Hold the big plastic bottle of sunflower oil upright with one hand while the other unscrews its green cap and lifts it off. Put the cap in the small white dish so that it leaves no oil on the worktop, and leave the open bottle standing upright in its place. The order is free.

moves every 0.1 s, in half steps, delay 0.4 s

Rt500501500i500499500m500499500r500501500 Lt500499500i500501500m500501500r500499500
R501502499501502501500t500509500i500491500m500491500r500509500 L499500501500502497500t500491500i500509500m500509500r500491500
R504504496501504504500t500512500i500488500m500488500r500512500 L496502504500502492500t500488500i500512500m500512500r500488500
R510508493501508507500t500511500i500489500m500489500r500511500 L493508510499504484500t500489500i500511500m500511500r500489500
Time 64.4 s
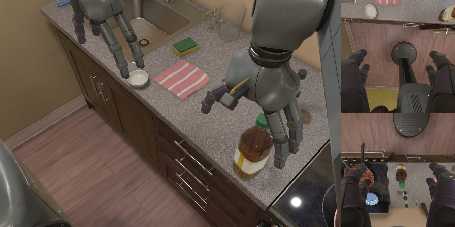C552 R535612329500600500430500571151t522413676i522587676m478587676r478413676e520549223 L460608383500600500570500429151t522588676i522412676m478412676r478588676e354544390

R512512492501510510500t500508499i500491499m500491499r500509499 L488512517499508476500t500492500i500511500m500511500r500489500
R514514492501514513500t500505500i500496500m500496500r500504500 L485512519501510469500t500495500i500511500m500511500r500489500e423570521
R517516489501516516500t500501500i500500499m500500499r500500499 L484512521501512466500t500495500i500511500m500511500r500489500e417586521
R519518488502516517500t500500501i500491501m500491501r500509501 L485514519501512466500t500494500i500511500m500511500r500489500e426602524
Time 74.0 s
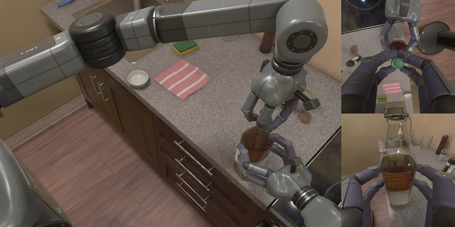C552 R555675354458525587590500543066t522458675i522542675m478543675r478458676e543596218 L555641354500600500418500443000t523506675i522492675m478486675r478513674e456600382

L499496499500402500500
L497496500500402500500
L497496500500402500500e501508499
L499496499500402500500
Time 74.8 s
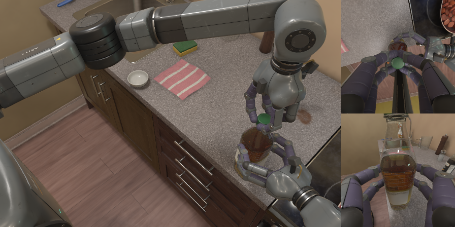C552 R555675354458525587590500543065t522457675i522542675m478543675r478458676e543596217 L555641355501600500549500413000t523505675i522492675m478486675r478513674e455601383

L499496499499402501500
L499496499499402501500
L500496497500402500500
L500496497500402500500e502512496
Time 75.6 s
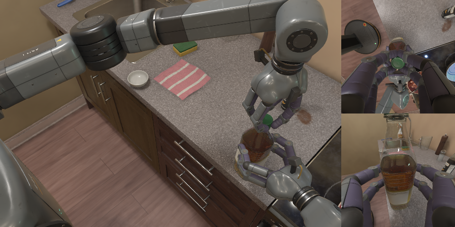C552 R555675354458525587590500543065t522458675i522542675m478543675r478458676e542597217 L555641355500600501590500544000t523505675i522492675m478486675r478513674e456602382

L500496497499402499500
L500496497499402499500
L500496500500402500500
L499496501500406500500
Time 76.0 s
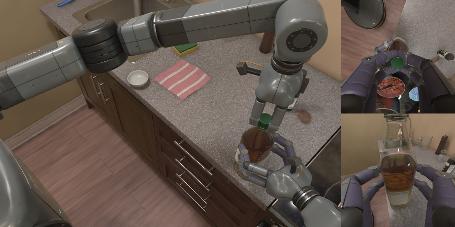C552 R555675354458525587590500543065t522458675i522542675m478543675r478458676e543596217 L555641355500600501534499594000t523505675i522492675m478486675r478513674e456604381

L499496499500414500500e497490503
L500500500500430500500
L500498500500448500500
L499498501500466500500
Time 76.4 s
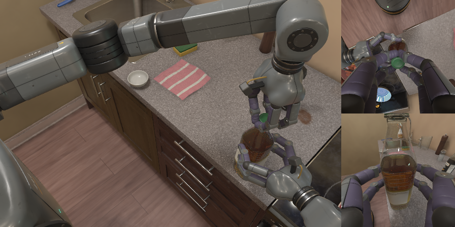C552 R555675354458524587590500543065t522458675i522542675m478543675r478458676e543596217 L555640354500600500461500592000t523505675i522492675m478487675r478513674e457604381

L500494500
L500494500t499479488i500530483m500529485r500473486
L499496499t499483491i500523487m500522489r500479490
hold
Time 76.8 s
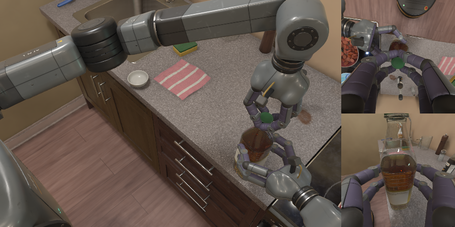C552 R555675354458525587590500543065t522458675i522542675m478543675r478458676e543596218 L555640354500600500422500563000t523505675i522492675m478487675r478513674e456603381

Lm500523489
hold
Li500524488
L500498500
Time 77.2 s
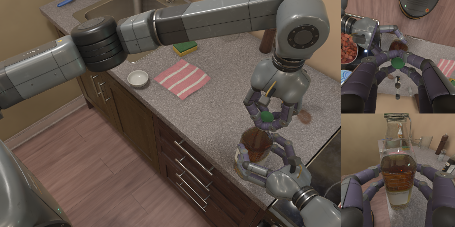C552 R555675354458525587590500543065t522458675i522542675m478543675r478458676e543596218 L555639354500600500420500561000t523506675i522492675m478486675r478513674e456602381

L500488500
L497476500
L487466510
L474462528e478472529
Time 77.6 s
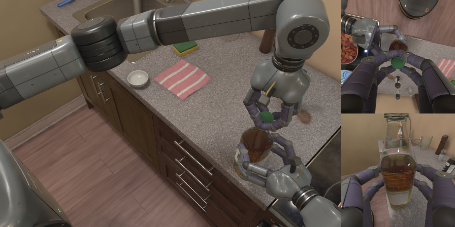C552 R555675354458525587590500543065t522458675i522542675m478543675r478458676e543596218 L555639354500600500421500561000t523506675i522492675m478486675r478513674e456602381

L454480550e455476560
L438508568t499482491i500526486m500525488r500477489e436492581
L429520576e427496583
L429522576t499480489i500529484m500528486r500474487e427504575
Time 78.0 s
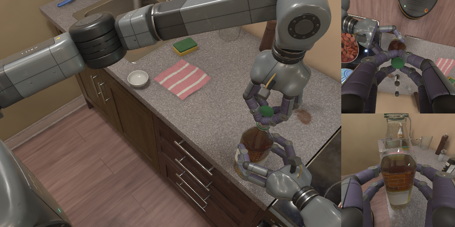C552 R555675354458525587590500543065t522458675i522542675m478543675r478458676e543596218 L553633356500600500421500561000t523506675i522492675m478486675r478513674e456600382

L429522573t499478487i500532481m500531483r500471484e428512566
L430520572t499476486i500533480m500533482r500469483
L429520573
L427522575t499477487r500470484
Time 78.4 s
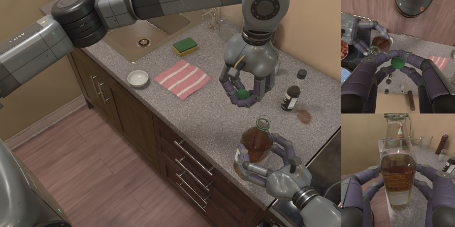C552 R555675354458525587590500543065t522458675i522542675m478543675r478458676e543596218 L539634371501600501421500561000t523506675i522492675m478486675r478513674e443597397

L430520575
L432520573
L430520572
L430520572t499479489i500530483m500529485r500473486
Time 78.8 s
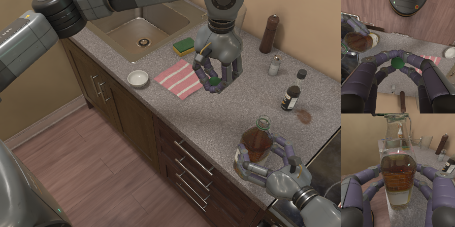C552 R555675354458525587590500543065t522458675i522542675m478543675r478458676e543596218 L526639385501600500421500561000t523505675i522492675m478486675r478513674e426600411

L429520573t499484492i500524488m500523490r500479491
L429520573
L432518573m500523489r500479490
L433520572
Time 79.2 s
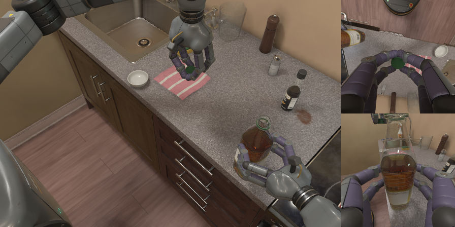C552 R555675354458525587590500543065t522458675i522542675m478543675r478458676e543596218 L508644403501600500421500561000t523505675i522492675m478487675r478513674e409604420

L432524571
L432528571
L433536569
L436542566
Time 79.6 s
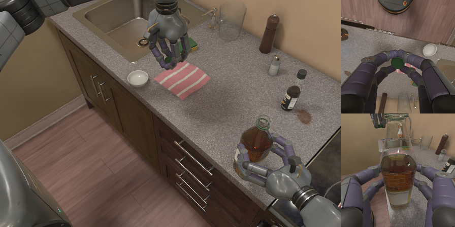C552 R555675354458525587590500543065t522458675i522542675m478543675r478458676e543596218 L493649420501600500421500561000t523506675i522492675m478486675r478514675e391607424

L441552562
L443560559
L449570554
L455574546
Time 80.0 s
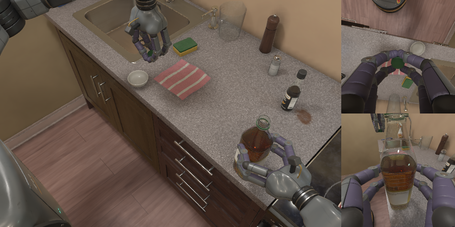C552 R555675354458525587590500543065t522458675i522542675m478543675r478458676e543596218 L478656436500600500421500561000t523506675i522492675m478486675r478514675e376610424

L464572537
L472564529t499482491i500526487m500525488r500477489
L483546517
L490526510t499483492i500524488m500523489r500478490
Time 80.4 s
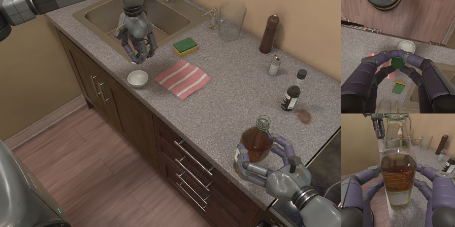C552 R555675354458525587590500543065t522458675i522542675m478543675r478458676e543596218 L466670448500600500421500561000t523506675i522492675m478486675r478514675e364613423

L496510504t499483491i500524487
Lm500524489
hold
hold
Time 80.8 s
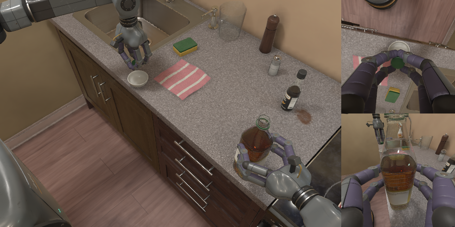C552 R555675354458525587590500543065t522458675i522542675m478543675r478458676e543596218 L460683454500600500421500561000t523506675i522492675m478486675r478513675e360617421

Lt499509498m500494499
Lt499513501m500489502
Lt499522506i500523488m500486504
Lt500522505i500518491m500486503r501482491
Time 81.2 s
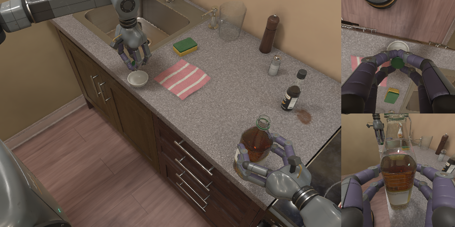C552 R555675354458525587590500543065t522458675i522542675m478543675r478458676e543596218 L460684455500600500421500561000t523506675i522492675m478486675r478514675e359617421

Lt500522504i500516492m500486503r501484492
Lt500523502i499515493m500485502r501484493
Lt500523501i499514493m500485502r502485493
L499500499t500523499i499514493m500485501r502486493
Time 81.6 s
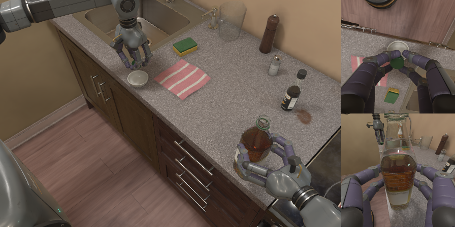C552 R555675354458525587590500543065t522458675i522542675m478543675r478458676e543596218 L460683455500600500421500561003t522519677i522497673m478477677r478510674e359617421

Lt500523497i499514493m500485500r502486493
Lt500523496i499513494m500485500r503487494
Lt500520496i499512494m500485499r503487494
hold
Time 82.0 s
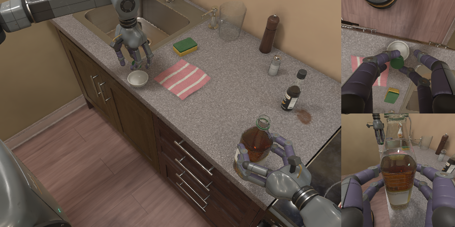C552 R555675354458525587590500543065t522458675i522542675m478543675r478458676e543596218 L460683455500600500421500561034t522549682i522496674m478459680r478510674e359617421

Rt500512498i500483497m500482497r500519496 L500500500
Rt500504499i500494499m500494499r500507499 L500508500
Rt500499500i500501500m500501500r500499500 L500520497
Rt500498500i500502500m500502500r500498500 L499540496
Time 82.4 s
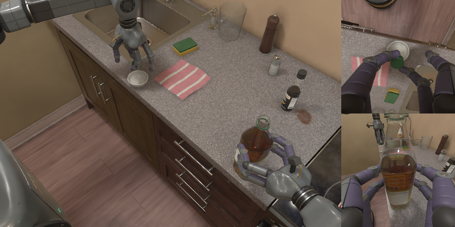C552 R555675354458525587590500543065t522458675i522542675m478543675r478458676e543596218 L460684454500600500421500561062t522577678i522496674m478441681r478510674e359617421

Rt500497500i500502500m500502500r500497500 L497554497
Rt500497500i500503500m500503500r500497500 L497552497
Rt500494500i500505500m500505500r500494500 L499540499
Ri500505500m500505500 L499528499
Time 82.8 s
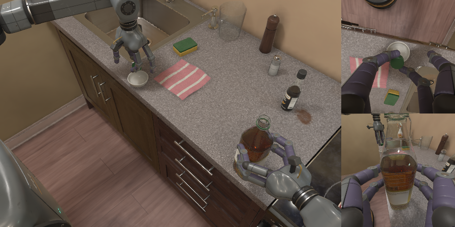C552 R555675354458525587590500543070t522456676i522545675m478545675r478456676e543596218 L460687454500600500421500561068t522583676i522496674m478436680r478510674e359618421

Rt500497500i500503500m500503500 L500518500
Rm500500501r500499500 L500510500
Rm500499500
hold
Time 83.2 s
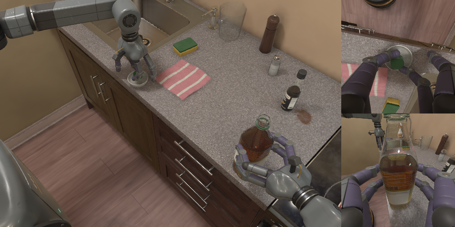C552 R555675354458525587590500543077t522452676i522548676m478549676r478453676e543596218 L460697454500600500421500561068t522583676i522496674m478436680r478510674e359620421

hold
Lt500490500i500493500m500495497r500506499
Li500494499
Lt500489500i500494499r500506499
Lt500489499i500494499m500501498r500506498
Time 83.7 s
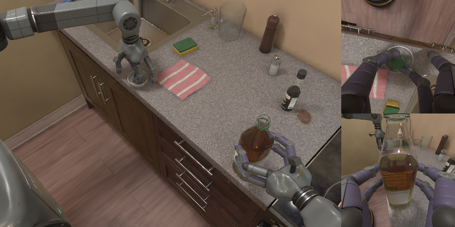C552 R555675354458525587590500543083t522449676i522551676m478550676r478449676e543596218 L460699454500600500421500561068t522583676i522496674m478436680r478510674e360621421

Li500491501m500503499r500506499
Li500489502m500504499r500507499
Lt500499500i500493502r500503502
Li500498501r500499502
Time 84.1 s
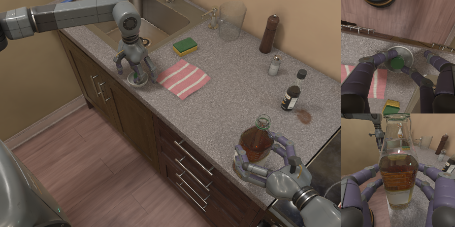C552 R555675354458525587590500543083t522449676i522551676m478550676r478449676e543596218 L460699454500600500421500561065t522573677i522489674m478432677r478516673e360621421

Lr500497502
Lr500498502
hold
hold
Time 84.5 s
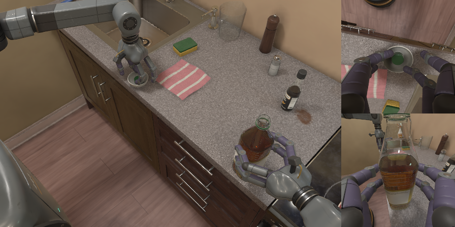C552 R555675354458525587590500543083t522449676i522551676m478550676r478449676e543596218 L460699454500600500421500561066t522564676i522479675m478436676r478524672e360621421

hold
Lr500500501
L500502500
hold
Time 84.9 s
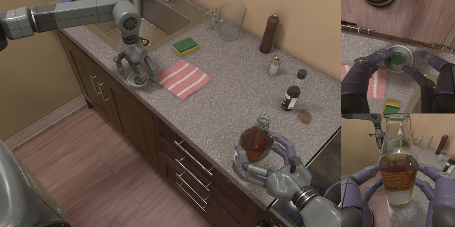C552 R555675354458525587590500543083t522449676i522551676m478550676r478449676e543596218 L460699454500600500421500561066t522564676i522479675m478436676r478522675e360621421

Li500499501
hold
Li500498501
Rt500496500i500504500m500505500r500496500 L500500500i500497501
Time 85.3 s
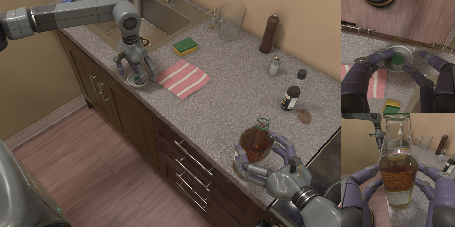C552 R555675354458525587590500543083t522449676i522551676m478550676r478449676e543596218 L460699454500600500421500561066t522564676i522479675m478436676r478521676e360621421

Rt500488500i500513500m500513500r500487500 L500490500
R503500497t500481500i500520500m500521500r500479500 L500478500i500496502
R504498490t500479500i500525500m500525500r500475500 L500454500i500499500
R506496483 L500434500i500501499
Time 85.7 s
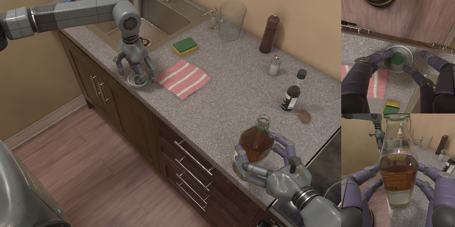C552 R555675354458525587590500543083t522449676i522551676m478550676r478449676e543596218 L460699454500600500421500561065t522564676i522479676m478436676r478521676e360621421

R514494468t500490500 L500414500i500502499
R522494451t500493500 L500406497
R531494434 L501412499i500501500
R536492427t500499500 L500426500
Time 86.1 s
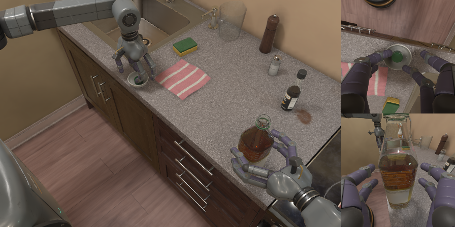C552 R555675353458525587590500543120t522431676i522570676m478570676r478430676e542596217 L460694454500600500421500561069t522564676i522476677m478436676r478521676e359620421

R533492433t500501500 L500450500
R527492444t500502500 L500470500
R518494464 L500488500
R510496479
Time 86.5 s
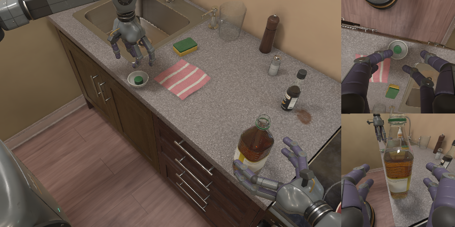C552 R560674343459525588590500543141t522419676i522579676m478579676r478421676e539598209 L460675454500600500421500561067t522564676i522478676m478436676r478521676e359616421

R504500490
Re496510493
hold
hold
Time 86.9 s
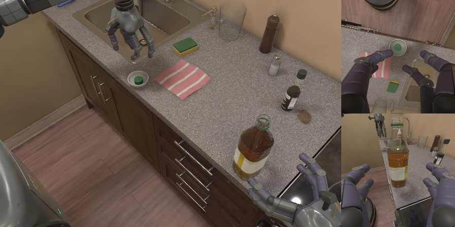C552 R566672331459525588590500543140t522420676i522579676m478579676r478421676e534602201 L460667454500600500421500561066t522564676i522478676m478436676r478521676e359614422

hold
L499500501
hold
hold
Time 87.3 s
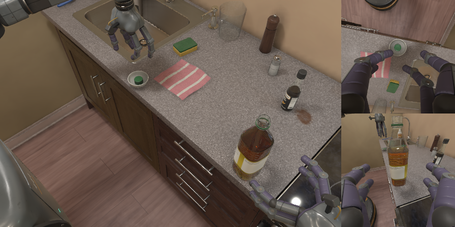C552 R567672329458525587590500543139t522421676i522579676m478579676r478421676e533604200 L460667454500600500421500561066t522564676i522478676m478436676r478521676e359614422

hold
hold
hold
L500500500
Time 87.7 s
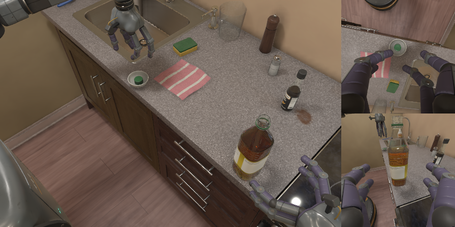C552 R567672329458525587590500543139t522421676i522579676m478579676r478421676e533603200 L460667454500600500421500561066t522564676i522478676m478436676r478521676e359614422

hold
hold
hold
hold
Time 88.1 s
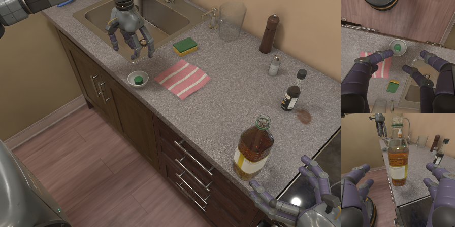C552 R567672329458525587590500543139t522421676i522579676m478579676r478421676e533603200 L460667454500600500421500561066t522564676i522478676m478436676r478521676e359614422

hold
hold
hold
hold
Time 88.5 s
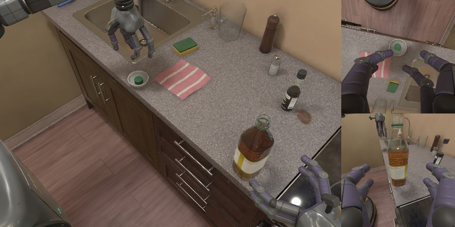C552 R567672329458525587590500543139t522421676i522579676m478579676r478421676e533603200 L460667454500600500421500561066t522564676i522478676m478436676r478521676e359614422

done
